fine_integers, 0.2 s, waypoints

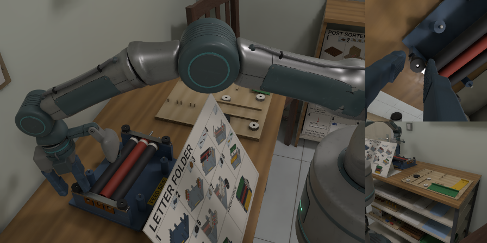R 702 216 94, -13 -9 -99, -85 -50 16, 37. Base. Camera 229 678 816, 29 -70 -65, -93 -36 -3
70159,21633,9407,25986,-14917,-1107,3726,0,0,0

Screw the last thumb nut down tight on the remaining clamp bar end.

70131,21649,9340,25991,-14918,-1103,26,2,7,3
